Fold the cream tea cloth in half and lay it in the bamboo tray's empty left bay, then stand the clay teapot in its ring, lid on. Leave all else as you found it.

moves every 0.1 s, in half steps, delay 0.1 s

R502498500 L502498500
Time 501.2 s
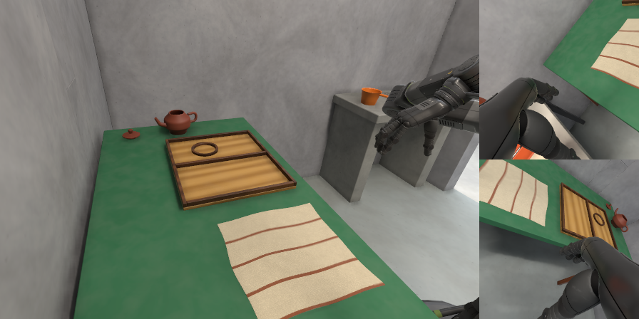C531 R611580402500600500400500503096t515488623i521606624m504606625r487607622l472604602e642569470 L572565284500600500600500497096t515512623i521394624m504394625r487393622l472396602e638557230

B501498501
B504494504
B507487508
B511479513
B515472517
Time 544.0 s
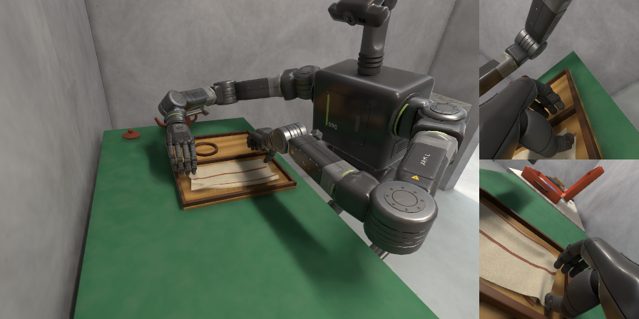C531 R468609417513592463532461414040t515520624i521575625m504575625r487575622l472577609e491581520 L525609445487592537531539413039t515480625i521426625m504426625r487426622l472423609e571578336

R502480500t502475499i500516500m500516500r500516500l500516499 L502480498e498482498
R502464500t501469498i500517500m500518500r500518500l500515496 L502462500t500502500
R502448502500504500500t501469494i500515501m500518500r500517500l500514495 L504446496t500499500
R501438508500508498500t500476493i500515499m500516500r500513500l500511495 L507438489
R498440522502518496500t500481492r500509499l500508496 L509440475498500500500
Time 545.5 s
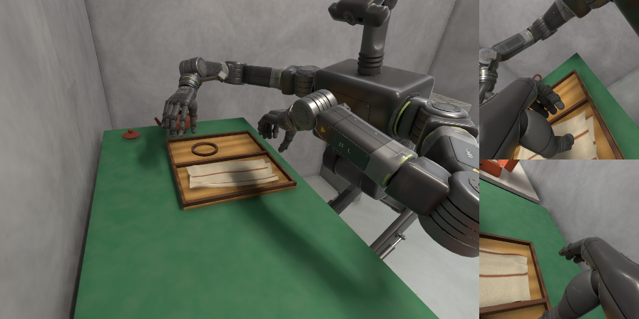C531 R463586435501594466472467410096t515488623i521604625m504606626r487607621l472605602e500565543 L532585419490595528533530410040t515481625i521426625m504426625r487426622l472423609e590563322

R493480544505540492500 L519478438494500497500e544492483
R493488542505542492500 L519484440494500497500
R491494541507542493500 L519488440494500497500
R491496541507542493500 L519492440492500497500
R491498541507542493500 L519492440492500497500
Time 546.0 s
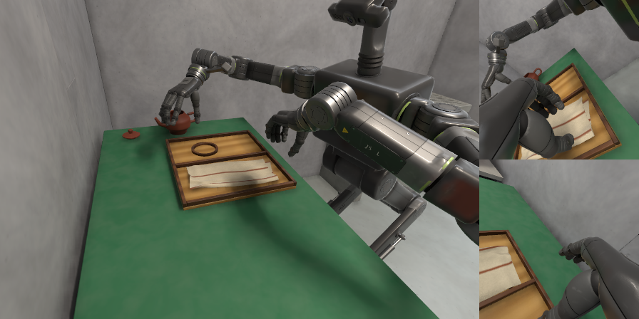C531 R461583445496595470444473422096t515488623i521604625m504606626r487607621l472605602e505563549 L536582406491597524533526409040t515481625i521426625m504426625r487426622l472423609e599562319

R493498544505542494500 L519492440492500497500
R493498544505542494500 L519492438494500497500
R491496543505542492500 L519492438494502497500e541494493
R491498541507540493500 L519492440494500497500
R491498541507542493500 L519492440492500499500
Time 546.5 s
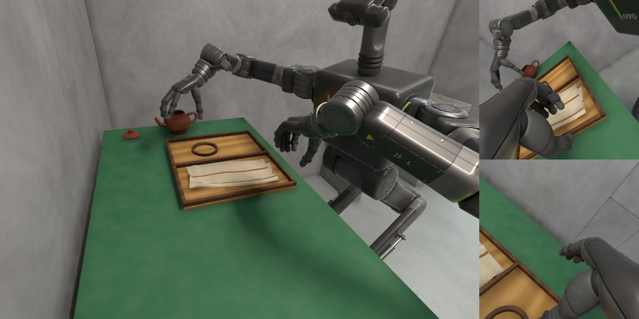C531 R458583456492597476417481447096t515488623i521604625m504606626r487607621l472605602e509561553 L540580390493598519533520408040t515481625i521426625m504426625r487426622l472423609e611561317

R493500542507540493500 L519494440492500497500
R491498541505542492500 L517492438492500497500
R491498541505542492500 L519492440494500497500
R491498541507542495500 L519492442494500497500
R491498541507540493500 L519492440494500497500
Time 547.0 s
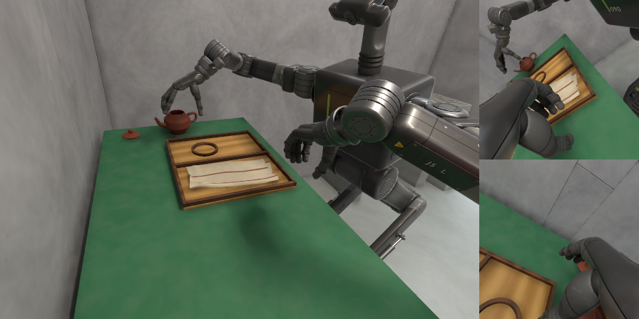C531 R456583466492598483403488478096t515488623i521604625m504606626r487607621l472605602e508561552 L544579375495599514534515407040t515481625i521426625m504426625r487426622l472423609e619561316

R491498541507540493500 L519492440492500497500
R489498543505542492500 L519492440492500497500e526490499
R491498543507542493500 L519492442492502497500
R491498543507542493500 L519492440494500497500
R491498543507540493500e489494489 L519492440494500497500
